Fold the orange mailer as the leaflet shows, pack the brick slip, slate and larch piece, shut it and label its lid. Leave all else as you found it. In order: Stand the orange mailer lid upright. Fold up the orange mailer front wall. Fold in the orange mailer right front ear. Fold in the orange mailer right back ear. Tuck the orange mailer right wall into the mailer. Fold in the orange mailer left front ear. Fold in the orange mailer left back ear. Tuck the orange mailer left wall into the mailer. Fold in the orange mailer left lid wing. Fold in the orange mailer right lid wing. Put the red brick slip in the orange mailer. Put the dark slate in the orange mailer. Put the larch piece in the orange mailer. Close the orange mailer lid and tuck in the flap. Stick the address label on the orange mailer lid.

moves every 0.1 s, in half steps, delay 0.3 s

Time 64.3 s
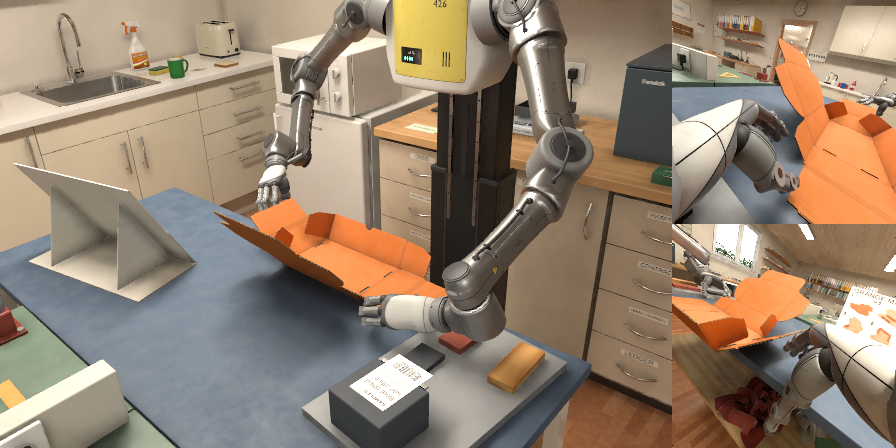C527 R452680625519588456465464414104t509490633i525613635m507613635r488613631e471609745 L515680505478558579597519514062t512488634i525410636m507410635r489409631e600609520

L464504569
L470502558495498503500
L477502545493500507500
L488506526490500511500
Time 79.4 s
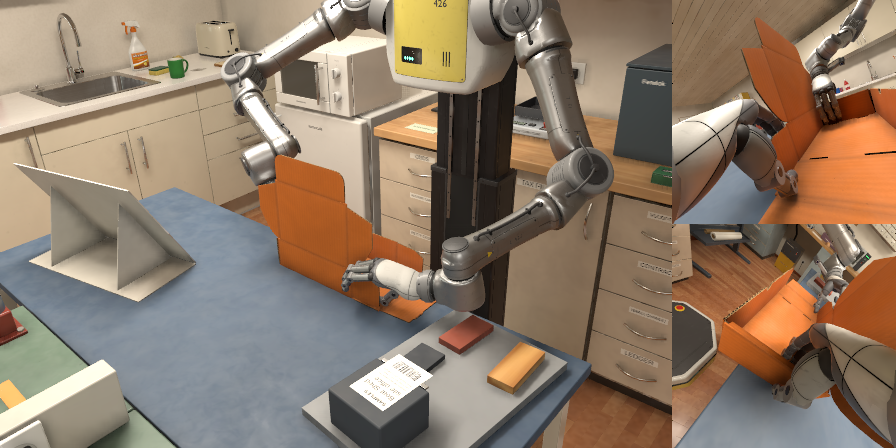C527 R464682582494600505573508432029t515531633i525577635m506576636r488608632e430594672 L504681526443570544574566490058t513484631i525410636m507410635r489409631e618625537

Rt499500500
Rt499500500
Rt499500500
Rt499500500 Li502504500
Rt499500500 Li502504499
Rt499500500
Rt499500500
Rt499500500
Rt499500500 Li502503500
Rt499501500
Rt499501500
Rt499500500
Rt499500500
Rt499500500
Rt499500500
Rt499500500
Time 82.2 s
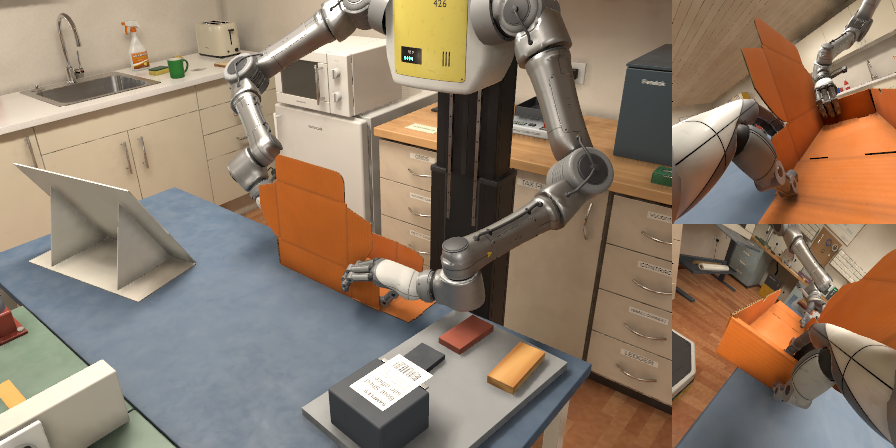C527 R464681582515598486572479434024t516534632i525575635m506573636r488608632e430596680 L504681526443570544574566490058t513484631i525410635m507410635r489409631e618625537

R495496505484500483500t500507498i500495499m500492497e520532511
R497498504491500490500t500508498i500495499m500491497r500499500
R498498500t500508498i500494499 Li501503500
Rt500509498i499493499m499491497r500498500
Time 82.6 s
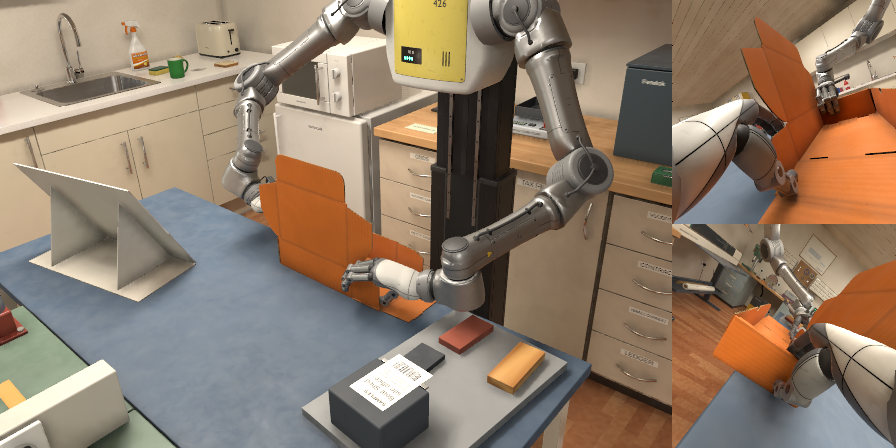C527 R463680583531591471567458439020t517537632i524573634m507572636r488607632e437605687 L504681526443570544574566490057t513484631i525410635m507410635r489409631e618626537

Rt500511497i499492498m499490497
Rt500512496i499491498m499489496r500498500
Rt500514495i500490497m500488496r500498500
R500498498505500507500t500515495r500498500
R503498496516500517500t500516494i499489497r500497500
R505498497520500524500t501517494m499488495r500497500
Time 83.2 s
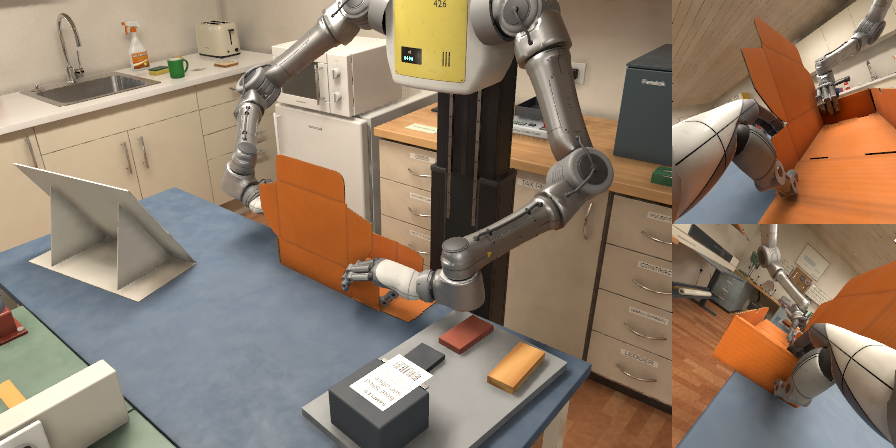C527 R463681583532590470566456439018t517537632i524572635m506571637r489605632e437606687 L504681526443570544574566490058t513484631i525410635m507410635r489409631e618626537

R505500497522500526500t501519493i499489497r500497500
R505502497524500526500t501520493i499489497m499488496r500497500e470444450
R505504497526500527500t501522491r500497500
R505506497526500529500t502524490r500496500
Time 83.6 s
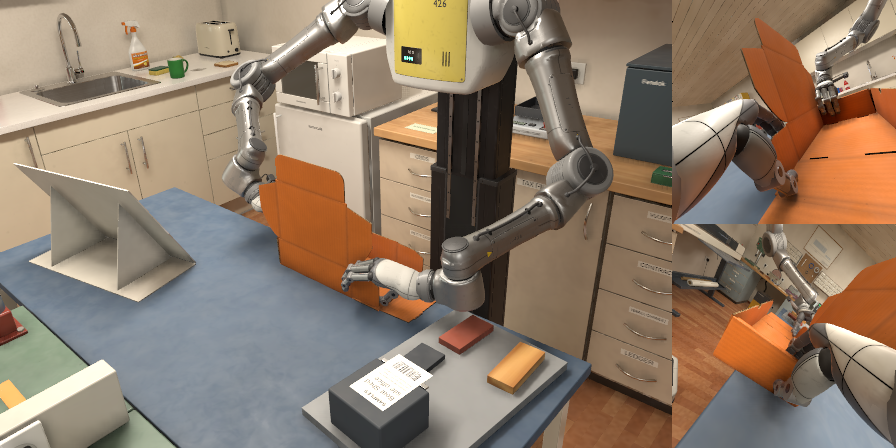C527 R463681582523595479570469436017t517537632i525571634m507570636r489602632e433600684 L504681526443570544574566490058t513484631i525410635m507410635r489409631e618626537

R505508497524500528500t502525489i499490497r500496500
R500508500515500519500t502527488i499489497r500496500
R497508504500500500500t502529487r500496500
R493508507488500486500t503530486m500489497r500495500
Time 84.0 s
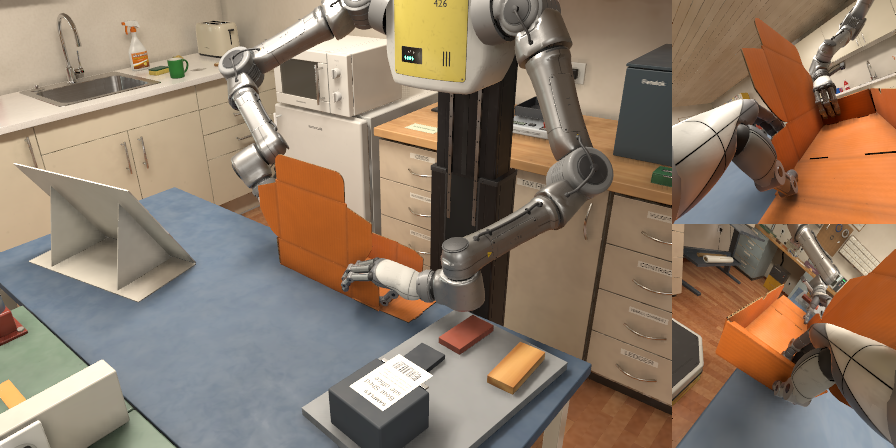C527 R464680582502600498574497432017t516536633i524569634m506569635r489597632e427589672 L504681526443570544574566490058t513484631i525410635m507410635r489409631e618625537

R492506509485500481500t503531486r500495500
R493506507483500481500t502529487i499489497r500495499
R495504507483500479500t502528487i499487496m500487495r500495499
R495504505483500479500t502527488r500495499
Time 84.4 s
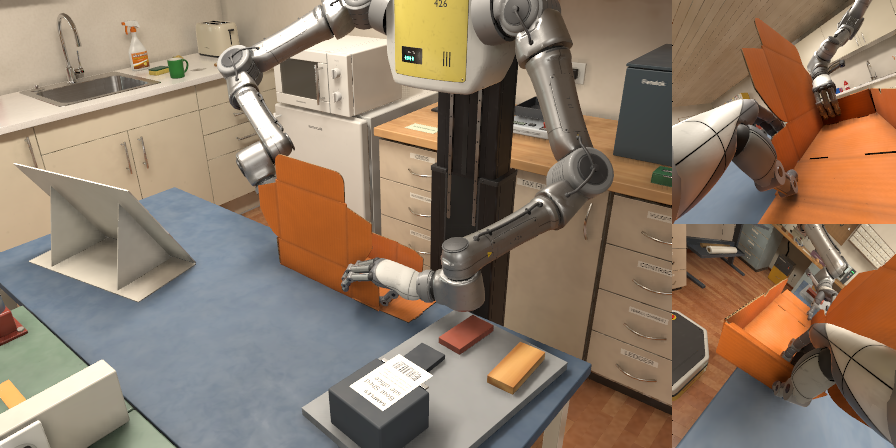C527 R464680582505600495573493432017t516536633i525569634m506570636r489592632e428589675 L504681526443570544574566490058t513484631i525410635m507410635r489409631e618625537

R495502505481500479500t502526488i498485495r500495500
R497500506481500479500t501525488m499485494r500495500
R497500504481500479500t501524489r500495500e527546521
R498498502484500483500t501523490r500496500
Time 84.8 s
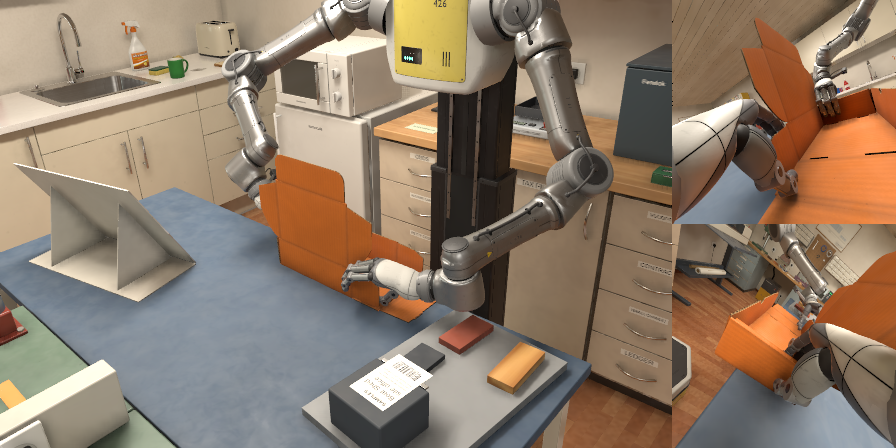C527 R463680582518597483571476434016t517539632i525571634m507571636r489586631e430594680 L504681526443570544574566490058t513484631i525410635m507410635r489409631e618625537

R500498500491500490500t501522491i498484495r500496500
Rt500522491r500496500
Rt500521491r500496500
Rt500521491r500496500
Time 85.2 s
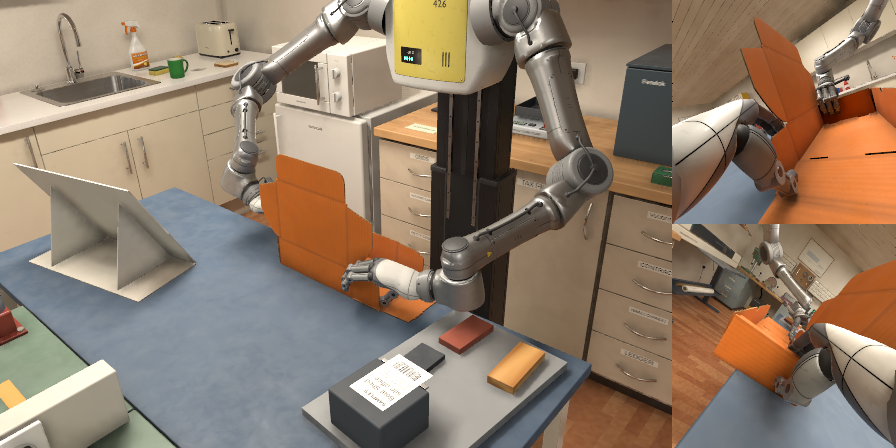C527 R463680583532590471566457439013t517541631i525571635m507570637r489580631e435604686 L504681526443570544574566490058t513484631i525410635m507410635r489409631e618626537

Rt500521491r500496500
Rt500521491
R505498497505500505500t500521491r500496500
R507498495514500516500t500521491
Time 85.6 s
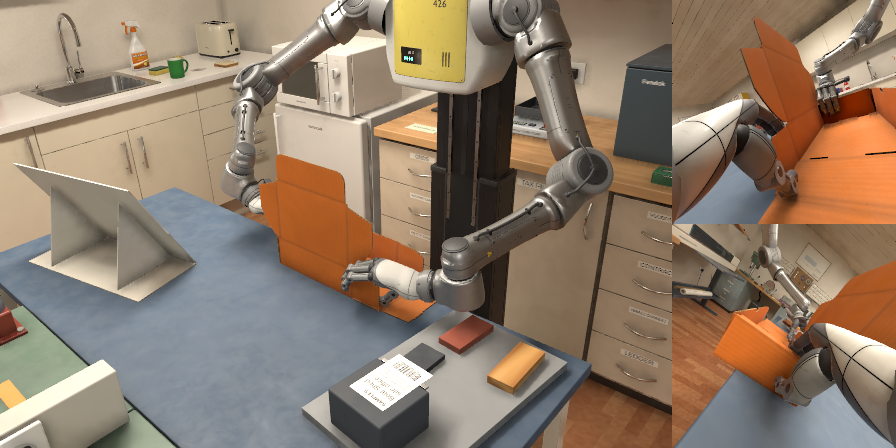C527 R463681583532590471566457439012t517541631i524570635m507569636r489575631e435604686 L504681526443570544574566490058t513484631i525410635m507410635r489409631e618626537

R507498493520502524500t500522491r500497499
R509498493522502526500t500522490i499487495r500497499
R507500493524500526500t500523490e469434442
R507504493524500526500t500523490i499489496m500489496e476440437
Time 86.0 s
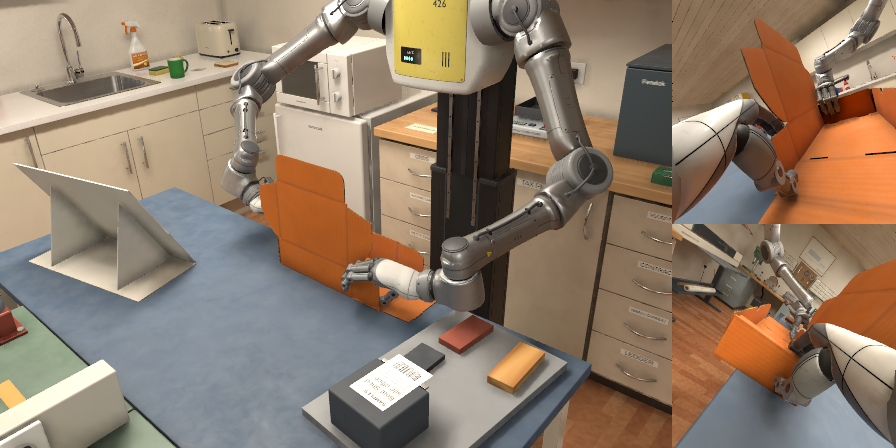C527 R463681583525594477569466437012t517541631i524569634m506568636r489571631e431597682 L504681526443570544574566490058t513484631i525410635m507410635r489409631e618626537

R507504495524500526500t500524489m500490496r500499500e485454441
R509506495524500528500t500525489r500499500
Rt500526488i499491497m499491497
R500506502498500500500t501527488i499492498m499492498r500499500
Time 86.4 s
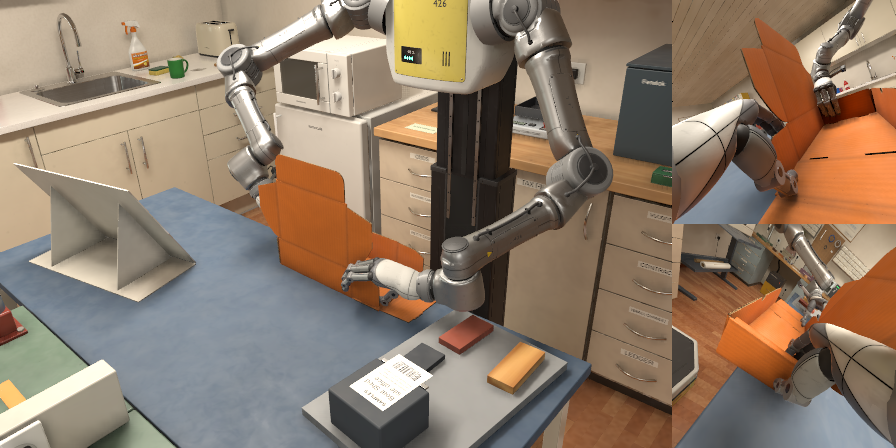C527 R463681582509599492573487433012t517539632i525567633m507567635r489568630e427587674 L504681526443570544574566490058t513484631i525410635m507410635r489409631e618625537

R497504506488500486500t501528487m499493498
R495504505483500479500t501527487m500493498r500499500 Li501503501
R495504505481500479500t501530486i499489497m500489497r500499500
R497502504481500479500t501528487
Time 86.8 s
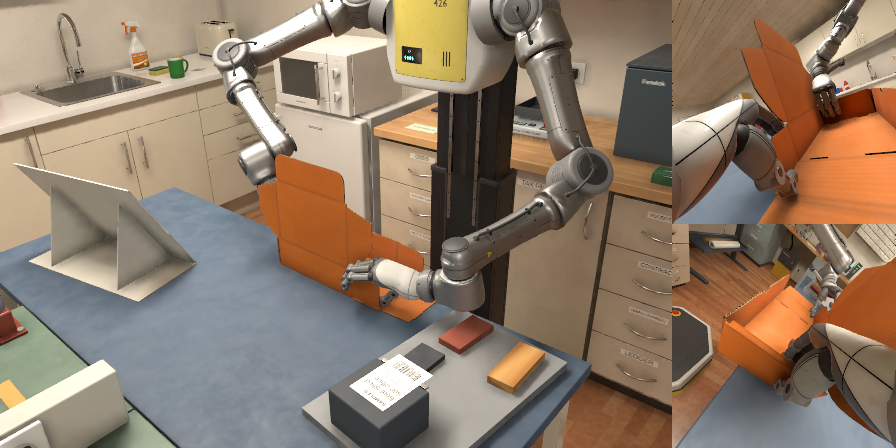C527 R464681582499600500574500432012t517538632i524566633m506566634r489567630e426583669 L504681526443570544574566490058t513484631i525410635m507410635r489409631e618625537

R497502504483500479500t500528488r500498500
R497502504481500479500t500527488i498487496 Li501503500
R497500504481500479500t500527488r500497499 Li501503499
R500500502481502479500t500526488m499487495r500495499
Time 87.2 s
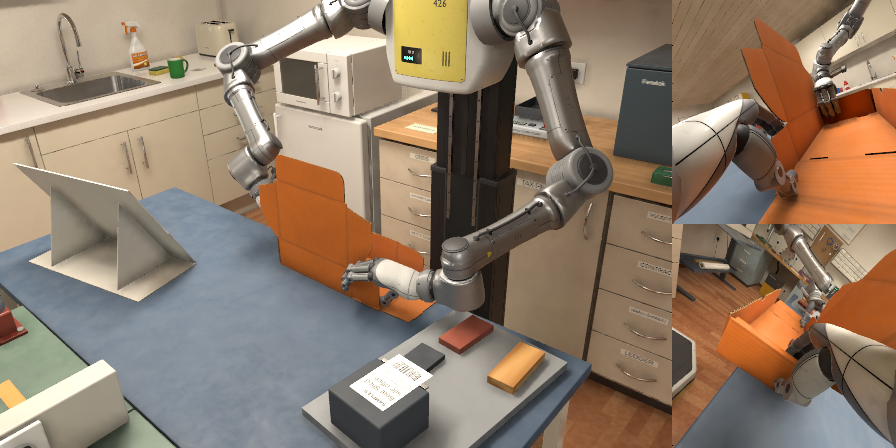C527 R463681582516598485572478434011t517540632i525567634m507567636r489568630e428591678 L504681526443570544574566490058t513484631i525410636m507410635r489409631e618625538

R500498502484502483500t500525489i499486495
Rt499524489
Rt499524489i499488496m499490496r500496499
R505498497498500498500t499524489r500495498
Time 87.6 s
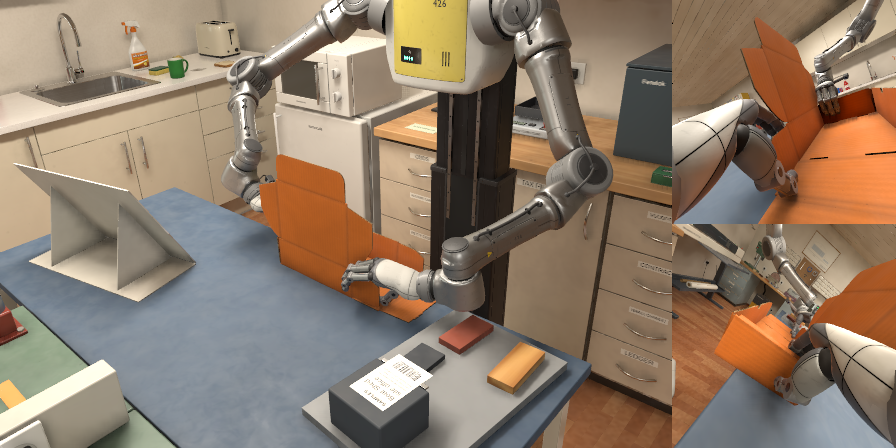C527 R463681583530591472567459438006t518543631i524566634m507565636r489567631e434601685 L504681526443570544574566490058t513484631i525411635m507410635r489409631e618625537

Rt499524489 Li502502500
Rt499525489
Rt499525489
R505500497502500502500t499525489e494492489
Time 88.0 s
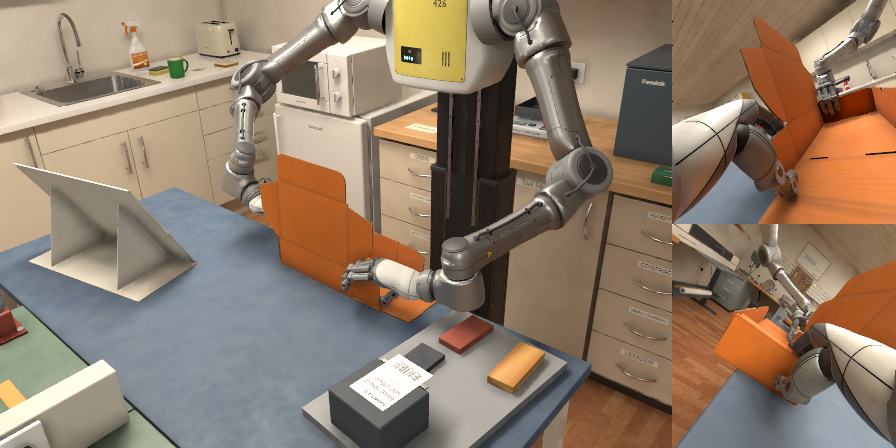C527 R463680583532590470566456439004t518543631i525564634m506563636r489565630e435602685 L504681526443570544574566490058t513484631i525411635m507410635r489409631e618625537

R505502495507500507500t499525488m500491496
R507504493510500512500t498525488
R507506493512502514500t498524488
R507506495510502512500t498524489 L502506498502502500500i501502500
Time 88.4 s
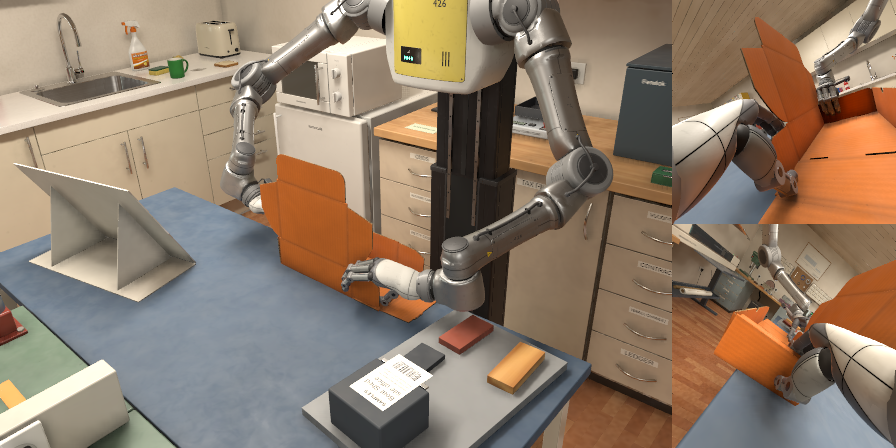C527 R463681583531591472567458439004t518543631i525564634m506563636r489565630e433600684 L504681526443570543574566490058t513484631i525410635m507410635r489409631e618625537

Rt498524489 L502498490509502493500
Rt498524489 L501490482514500488500i501501500
Rt498524489 L499484480516500486500
Rt498524489 L506486473512500488500i499498500
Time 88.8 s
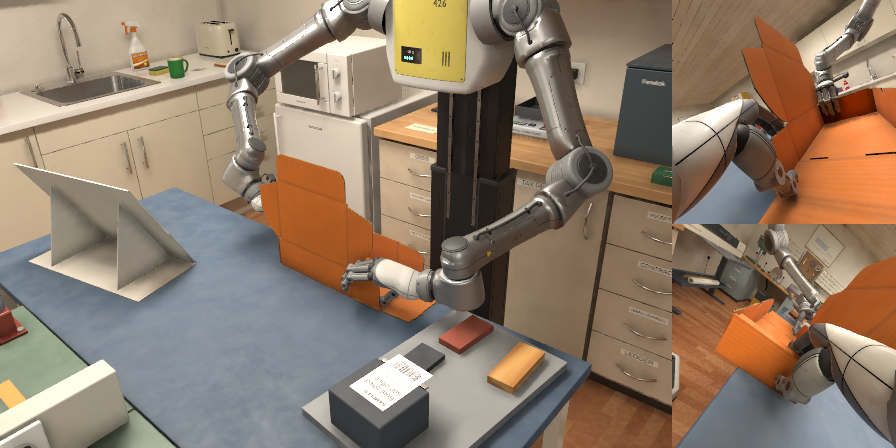C527 R463681583523595479570469435004t518543631i525564634m506563635r489564630e430594681 L504680526445570545575565491059t513486631i525411635m507410635r489409631e617625536

Rt497524489 L518492462507500493500t500502500
Rt497524489 L528496452505500497500t501492502
Rt497524489 L530498450504500499500t501490502
Rt497524489 L530496452502500498500t501491502e487482480
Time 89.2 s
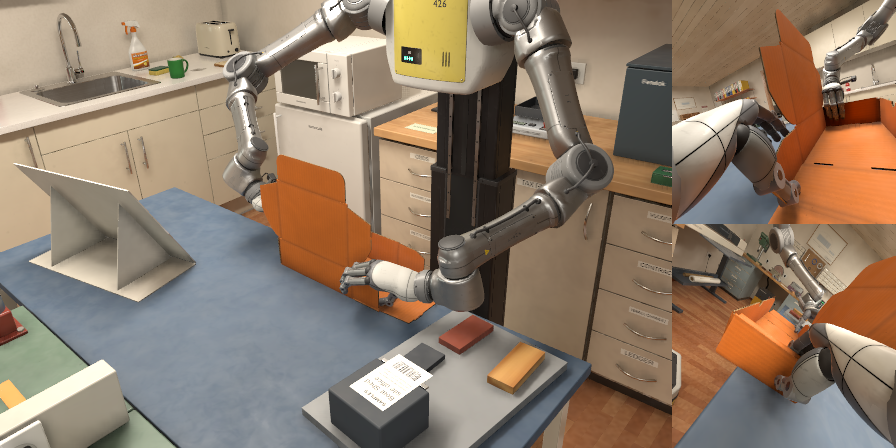C527 R463681583523595479570469436004t518544631i525564634m506563635r489564630e430594681 L505678522451570552581559497070t511498631i526412635m507410635r489409631e616622532

Rt497524489 L530494452t500496501
Rt497524489i499489496 L532492453
Rt496524489 L532492453
Rt496524489 L537488472496498497500
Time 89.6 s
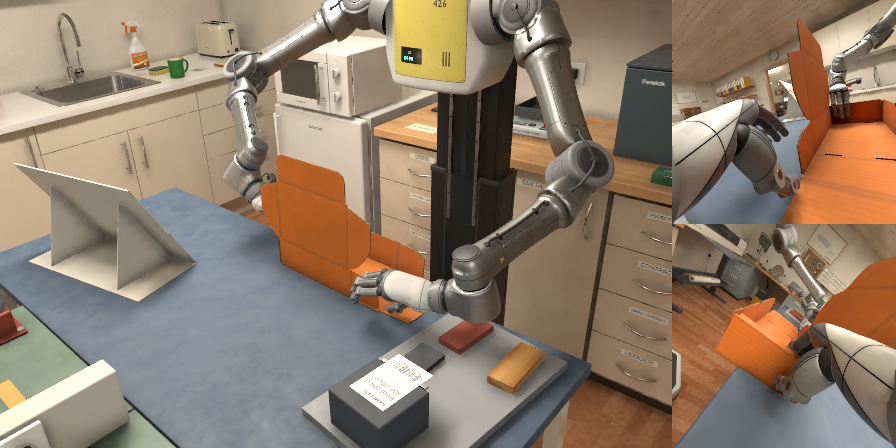C527 R463681583523595479570469435004t518544631i525564634m506563635r489564630e430594681 L511677510452570553582558499062t512489633i525410635m507410635r489409631e614618528

Rt496524489i498490496 L547482510489496494500
Rt496524489 L556478542485494492500e608478509
Rt496523489 L558474552485494493500e610468512
Rt496523489 L559474550485494493500
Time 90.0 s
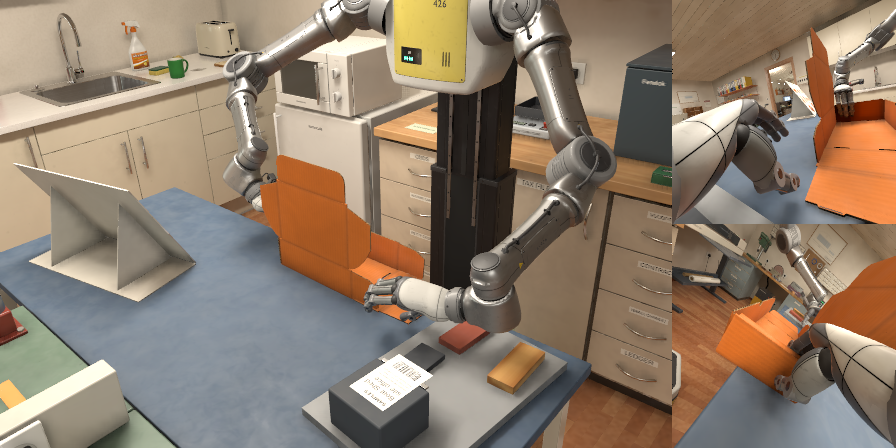C527 R463681582523595479570469435004t518544631i525564634m506563635r489564630e430594681 L519676503452571552583556498062t512488634i525410635m507410635r489409631e621615527

Rt496523489i499489496m500491497 L557476550485494493500
Rt495523489 L557476550485494493500
Rt495523489 L557476550485494493500
R504508501504500503500t495523489 L540476553485494490500t500501500i500499500m500499500r500499500e556428491
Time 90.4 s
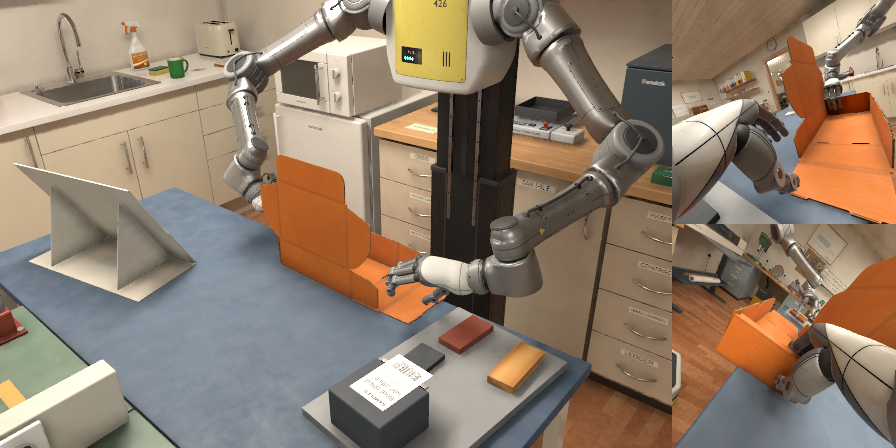C527 R463681582522595479570469435004t518544631i524564634m506563635r489564630e430594681 L531671512455580540586551496062t512488634i525410635m507410635r489409631e644607530

R504508499509500510500t495523489 L513476557485494481500e520400455
R504508499511500510500t495523489i498490496r500496498 L497480546485492479500e488390435
R504508499509500508500t495523489 L492480537490494486500e476412446
R504508501507500507500t495523489 L490478539495500493500e498478489
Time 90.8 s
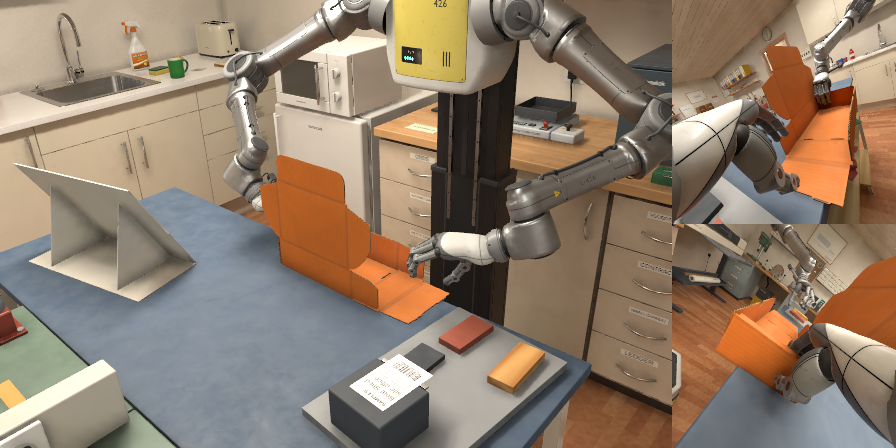C527 R463681582521596480570471435004t518544631i525564634m507563636r489564630e429592679 L541666522460587528590543495062t512488634i525410635m507409635r489409631e656590527

R504508501505500507500t495523489r500497499 L492480537495500493500e523544534
R504506501505500507500t494523489 L497486530493496491500
R504508501509500510500t494523489 L495484534490494488500
R504508499512500512500t494523489e490470460 L488478547487492482500
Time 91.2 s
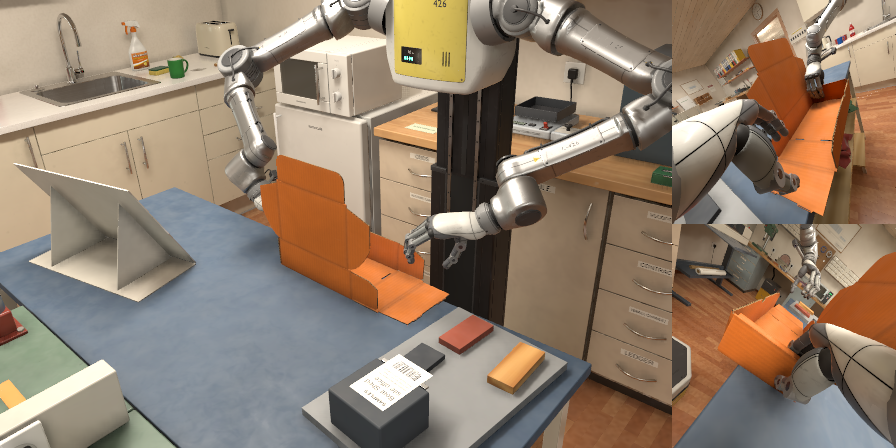C527 R463681582515598486572479434003t518544631i524564633m507563636r489564629e427588675 L539662531468592522594534494063t512489634i525409635m507409635r489408631e656584524

R504508499511500510500t494523489e492472462 L470480558485490481500
R504508501t494523489 L447488566488490486500
Rt494523489 L429494574492492489500
Rt494523489 L425494577491492490500
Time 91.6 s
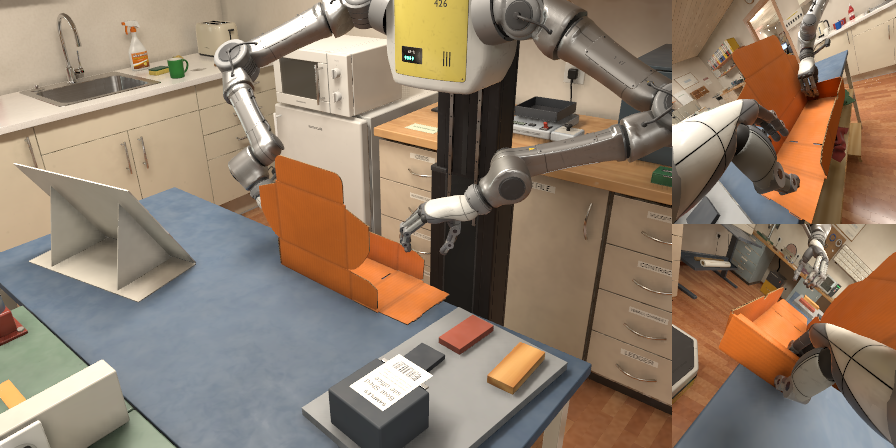C527 R463681582509599491573488433003t518544631i524564633m507563636r489563629e425582670 L538659539478597513597522496063t512489634i525409635m507409635r489408631e658601535

Rt493523489 L427496575491492490500
Rt493523489i499491497 L427496575493492491500
Rt493523489 L427496575493492491500
Rt493523489 L427496575493494491500
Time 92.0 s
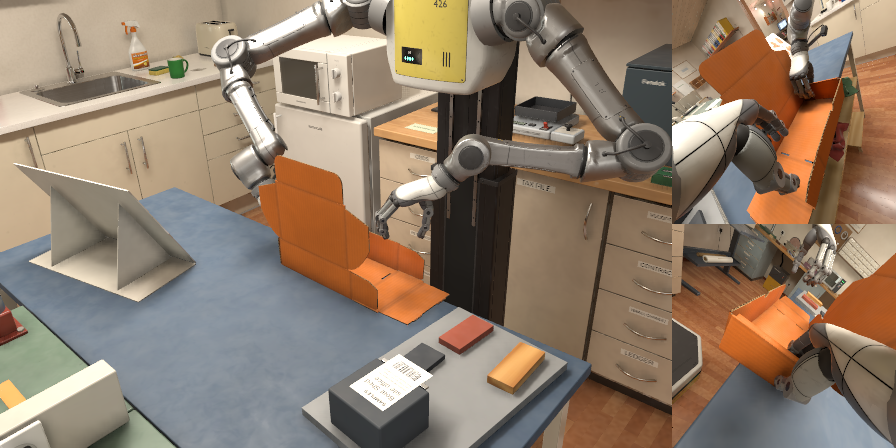C527 R463681582508599492573489433003t518543631i524563633m507562636r489563629e425581669 L524658554486599506599514502063t512489634i525409635m507409635r489408631e640623544

Rt493523489 L431500576495488491500
Rt493523489m500491496 L439506575497480493500
Rt493523489 L443510574499476494500
Rt492523489 L446512572501474494500
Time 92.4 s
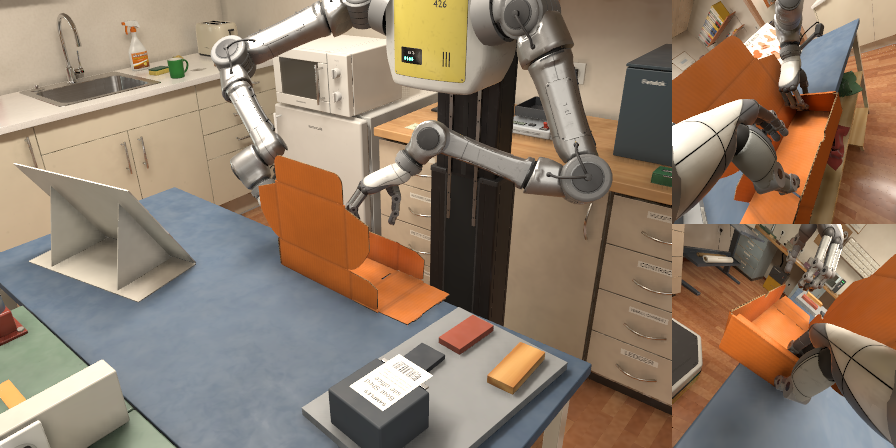C527 R463681582508599492573489433004t518543631i524563633m507563636r489563629e425581669 L509657569493600500599507507063t512489634i525409635m507409635r489408631e616637553

Rt492523489m499491496 L446512572501474494500
Rt492523489 L446514572501474494500
Rt492523489 L454516561501480496500
Rt492523489 L467520543e462500532
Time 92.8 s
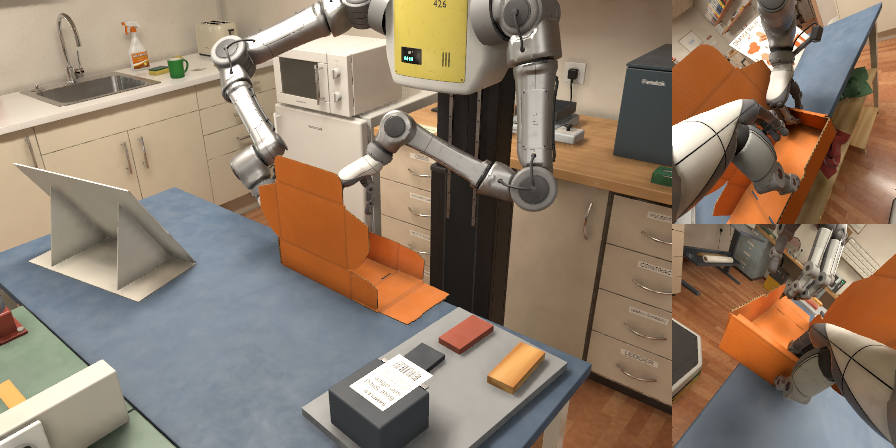C527 R463681582508599492573489433003t518543631i524563633m507562636r489563629e425581669 L497659585498600500597502526063t512489634i525409635m507409635r489408631e598645571

Rt492523489 L482518521
Rt492524489i499489497m499489496 L495508505
Rt492524489
Rt492525489
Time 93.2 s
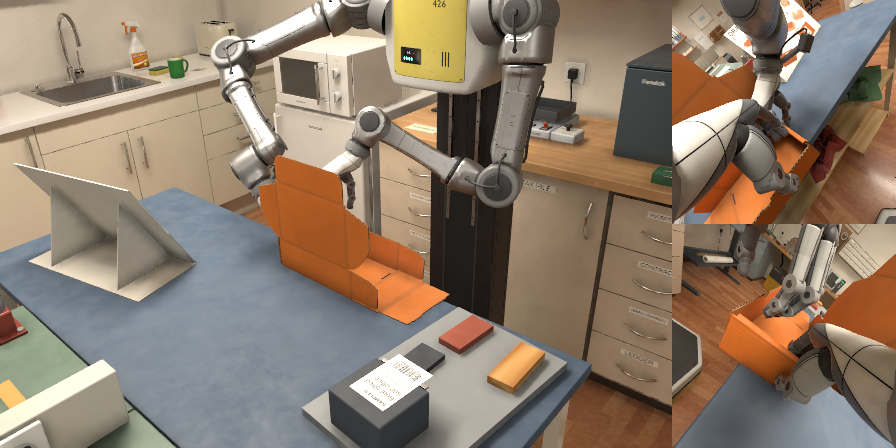C527 R463681582508599492573489433004t518544631i524564633m507563636r489563629e425581669 L488663596501600500593499536063t512489634i525409635m507409635r489408631e588646580

Rt492525488
Rt492525488i499490496
Rt491525488 L502500498
Rt491525488 L501500494
Rt491525488
Rt491525488 L503500496
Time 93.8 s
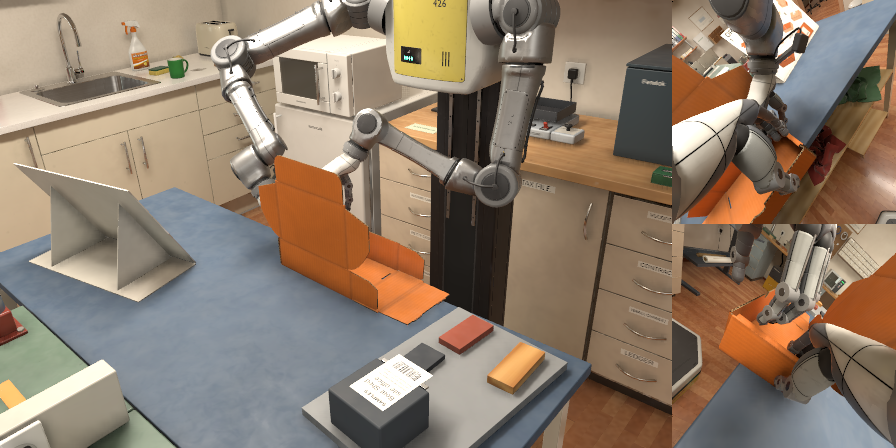C527 R463681582508599492573489433003t518543631i525563634m506562636r489563629e425581669 L487664596500600500593500536063t512489634i525409635m507409635r489408631e588646580

Rt491525488
Rt491525488
Rt491525488
R504510499507500507500t491525488 L503504496500502500500
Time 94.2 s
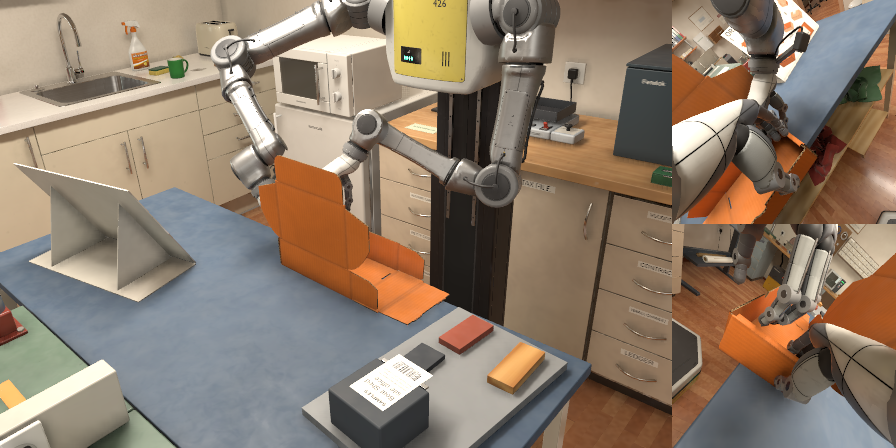C527 R463681582508599492573489433003t518543631i525563634m506562636r489563629e425581669 L487664596500600500593500536063t512489634i525409635m507409635r489408631e589646580

R505512493514500514500t491525488 L502510490500504500500
R506514491516500517500t491525488i498491497 L502514488500504500500
R505516493514502514500t491525487r500499500 L504512490502502498500
R505520497511502510500t503526488i497487495m500488494r500501501 L503510496503500496500
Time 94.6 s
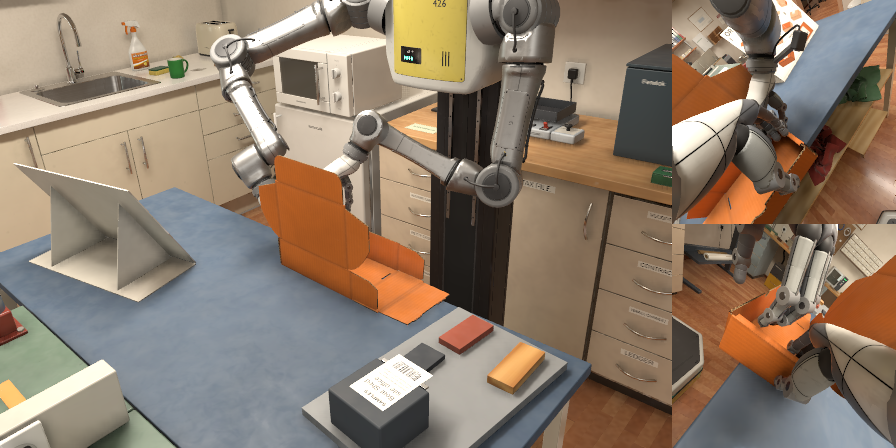C527 R463681582505600495574493433003t518543631i525563634m506562636r489563629e425580668 L487665596500600500594500535063t512489634i525409635m507409635r489408631e589646579

R504522499509500510500t503527488e506506477 L502512498501500494500
R504524499511500510500t503527488r500500501e508510475 L503516496501500494500
R504528499511500510500t503527488e509516479 L503520494503500492500
R502530500511500510500t503528488 L505526495504500490500
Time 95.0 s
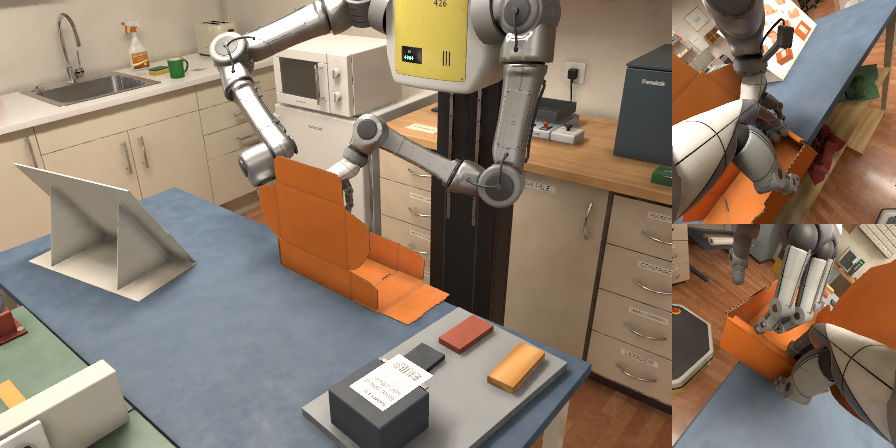C527 R464681581495600503573506432003t517542632i524562633m507561635r489563629e425578661 L487666594501600501594498534063t512489634i525409635m507409635r489408631e589645578

R502530500511500510500t503529487r500498500 L505530495502500488500i499499501
Rt503529486
Rt503530486 Li499499502
Rt503530486m499491497r500498500
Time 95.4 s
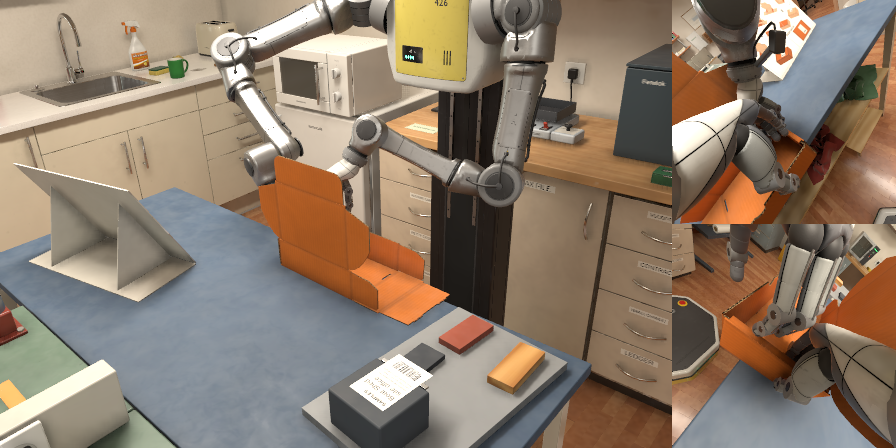C527 R464683581488599510572515433004t517540633i523559632m507559633r489562630e426578657 L487666594502600502594498534063t512489634i525409634m507409635r489408631e589645578

Rt503530487
Rt503530487
Rt502522492i500496499m499494499 Li499498501
Rt501517494i500499500m499496499 L505532495
Rt501513496i500501501m499497500r500501501 Li499497501
Rt500510497i500502501m499497500
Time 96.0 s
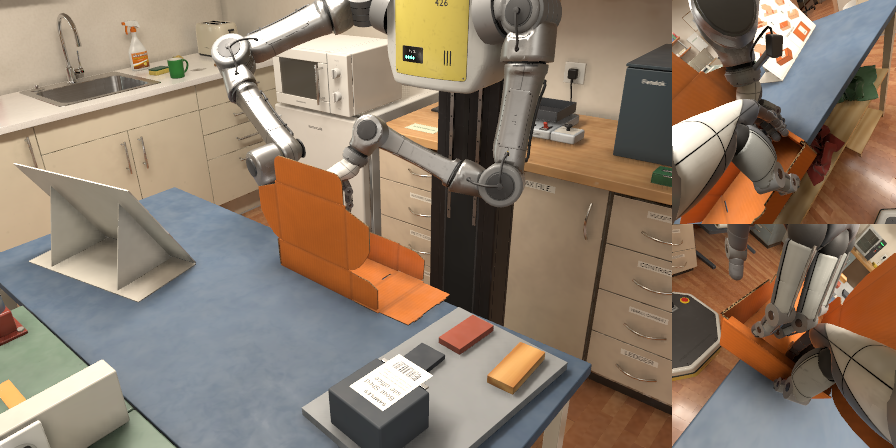C527 R464683580487599510572516433004t517539633i523559632m507559633r489560630e426579657 L487666594501600502594499533063t512489634i525410635m507409635r489408631e589645577

Rt500507498m500498500 Li498496501
Rt500505499i501501501
Rt500504499 Li498495501
Rt500504499i500501500 Li498494501
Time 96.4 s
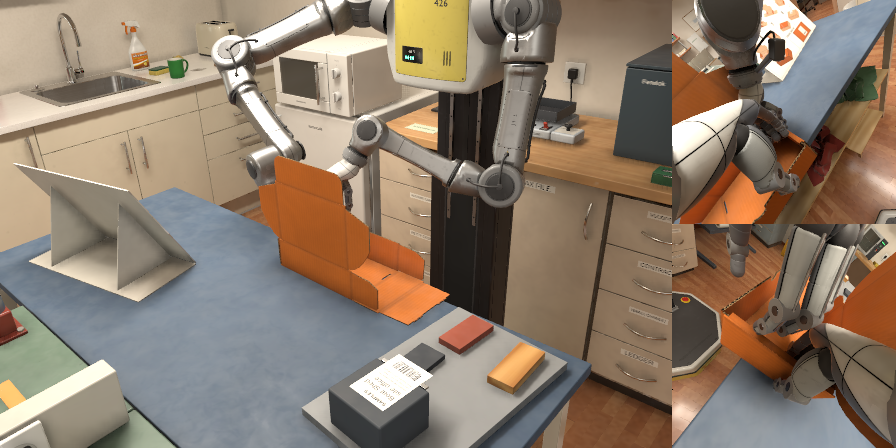C527 R464684581487599511572517433006t517539633i524561633m506560635r489561631e426580656 L487666594501600502594499533062t512489634i525411635m507409635r489408631e589645577

Rt500504499i500502500
Rt500504499
Rt500503500i500502501 Li498493501
L509528497497498493500
Rt500503499 L510522500493498505500i499492501
Rt500503499i501503501 L510516500492496513500
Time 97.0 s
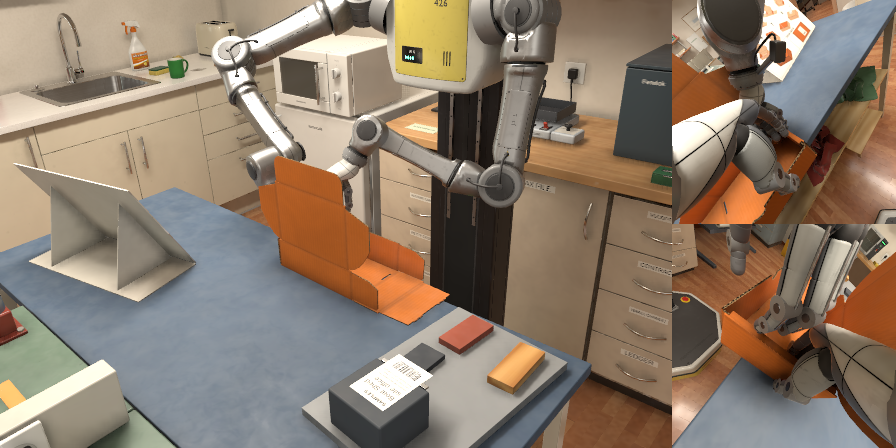C527 R464685581487599511572517433007t517538633i524563634m507560635r489561631e427580656 L487666594501600502594499533063t512489634i525411635m507409635r489408631e589645577

Rt500503499 L508508499491496517500
L504506501491498521500
L503506505490498523500i500502500
L505510505490500525500i501505499
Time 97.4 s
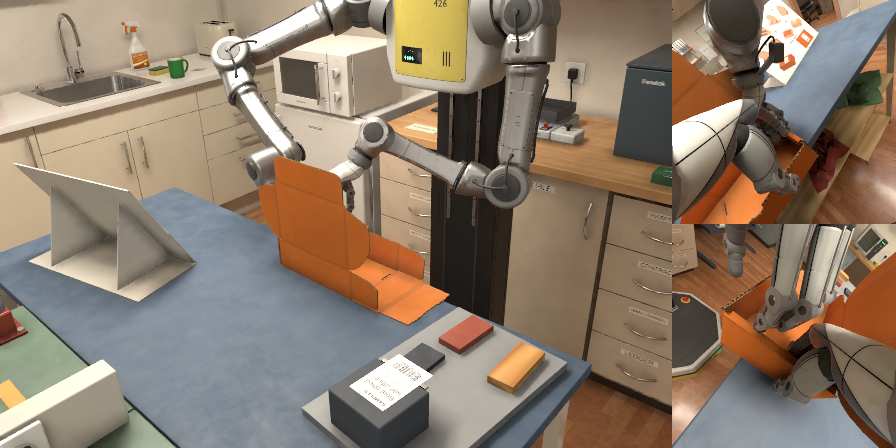C527 R464685580488599511572516433007t517538634i524562634m507560635r489561631e426580657 L488667594491600497594510534066t512489634i524405636m507409635r489408631e597646578

L506510503490500527500i501505499e544500503
L506512501490500527500e544500503
L504512501492500527500t500499500m500501500r500501500
L504510503495500519500t501496500i500503500m500504500r500504500
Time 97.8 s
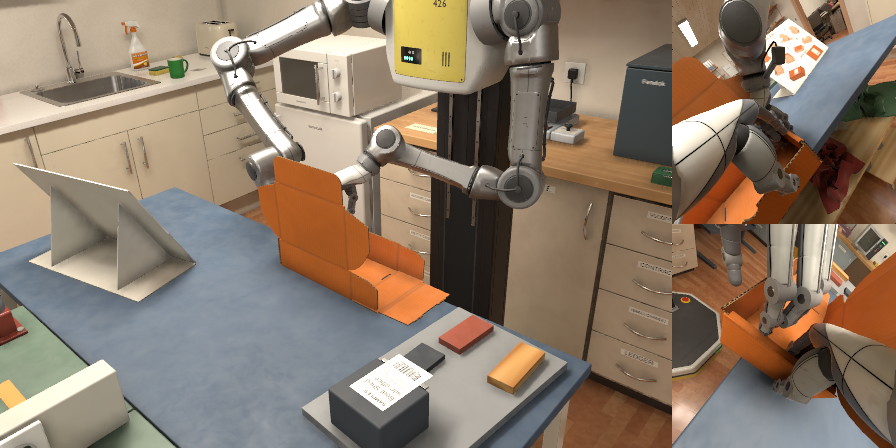C527 R464685580487599511572516433007t517538634i524563634m507560635r489561631e426580657 L487669594474596490590528533065t512489634i524407636m507409635r489408631e606647580

L502504502t501492500i500506500m500508500r500508500
L498500500t501495500i500510500m500505500r500505500
L496498499t501496500i500505500m500505500r500505500
L496496499t500497500i500505500m500504500r500504500
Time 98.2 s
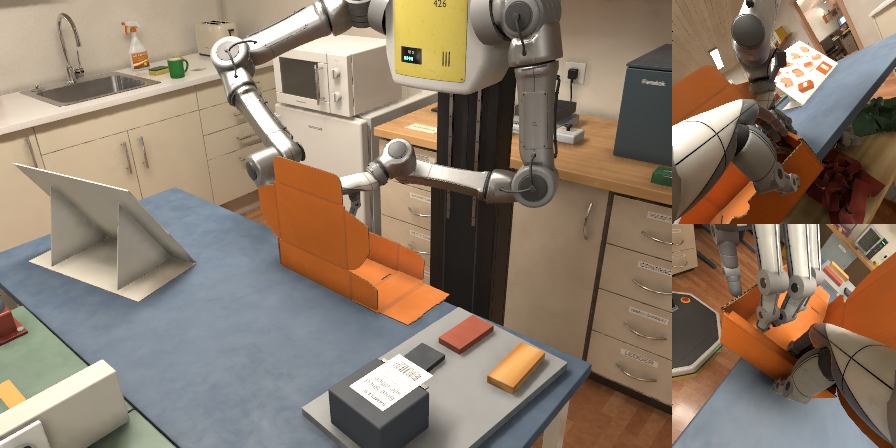C527 R464685580487599511572516433007t517538634i524563634m507560635r489561631e426580657 L487670594460590485585543531060t512487634i525410635m506411635r489411631e612647582

L496498499
L496498497t500499500i500501500m500501500
L498498498t500490499i500506499m500503499
L498496498t501481496i499511498m500506498r500505500
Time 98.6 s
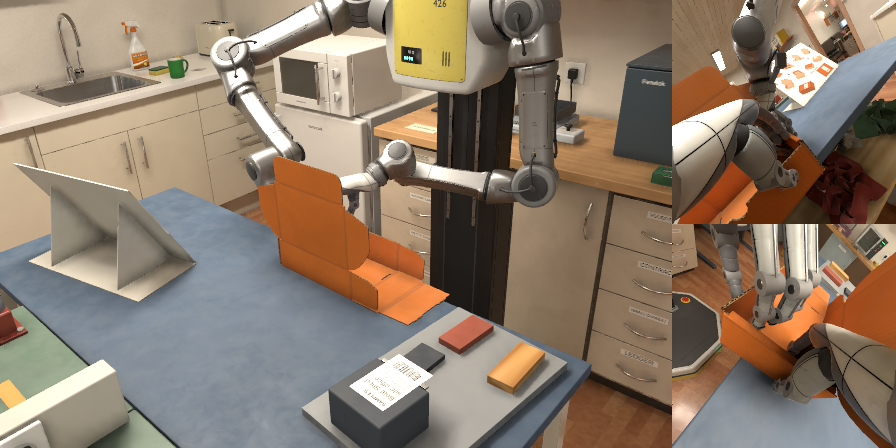C527 R464685580487599511572516433007t517538634i524563634m507560635r489561631e426580657 L486670594459590485584543531047t513481634i525418635m506418635r489418631e610647582

L496496499t502478496i499512498
Lt501482496m500505499r500505500
R501508504t501505499i500505502 Lt499507502i501492502m500496502r500497500
L500502498t498512502i501489502
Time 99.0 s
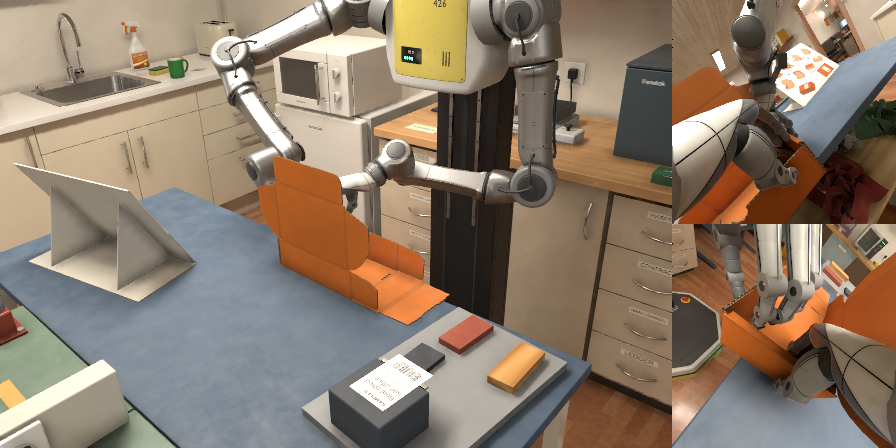C527 R464685580487599511572516433007t516538634i524562633m507560635r489561631e426580657 L486670593459590485584543532034t515475633i524426634m506423634r489421631e610647582

L501506496t498512502
L501510496500502498500m500498500
L502510498501502496500t500500499
L502514498501500496500t500497500
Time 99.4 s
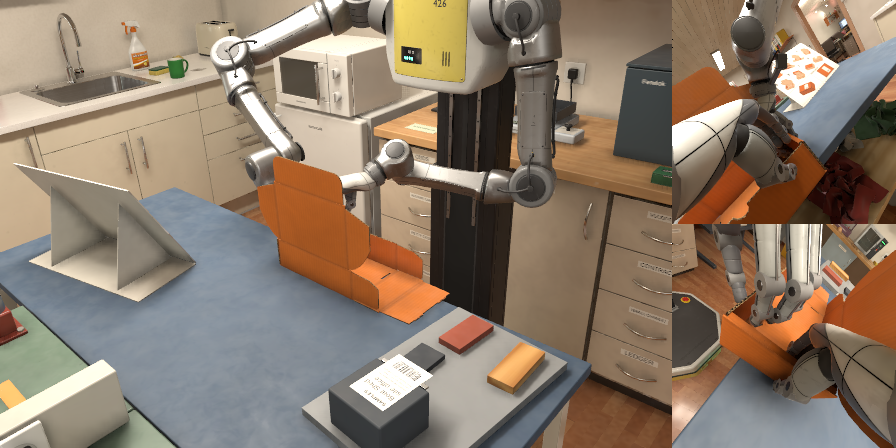C527 R464685580488599511572516433007t516537634i524562634m507560635r489561631e426580657 L485670593459590485584543532041t514479634i525421635m506421636r489420631e610647582

L501518496501498494500
L499520496t500498500i500500501
hold
hold
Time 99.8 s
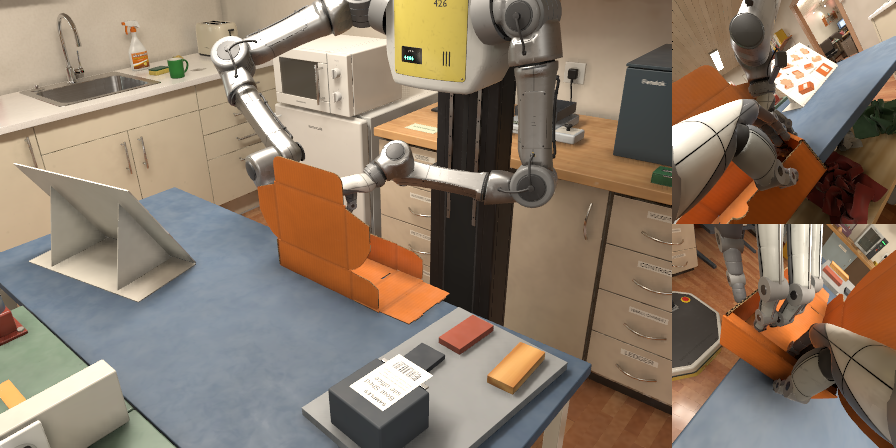C527 R464685580487599511572517433007t516537634i524562634m507560635r489561631e427580657 L485670593460590486585543531044t514480634i525419635m506419635r489419631e610647581

L500512498
L500502500
L498494500501498494500
L500488502501496496500
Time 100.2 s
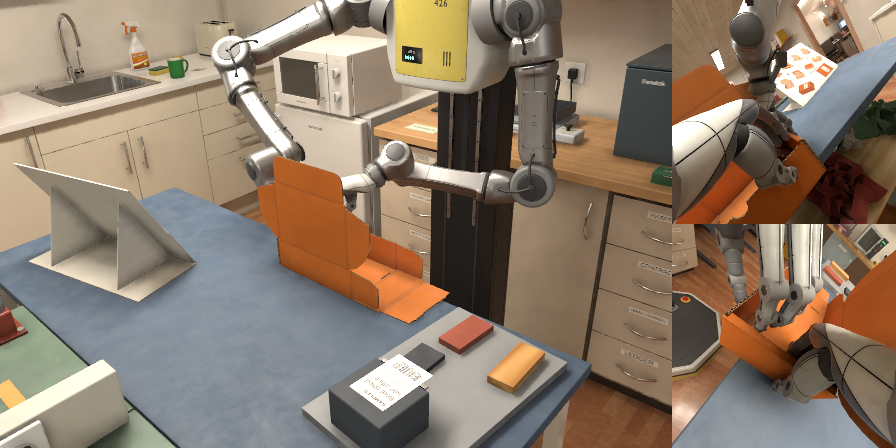C527 R464685580487599511572517433007t516537634i524562634m507560635r489561631e427580656 L485670593460590486585543531043t514479634i525419635m506419635r489419631e610647581

L499488506
L499494508
L497504504e491500494
L500510500
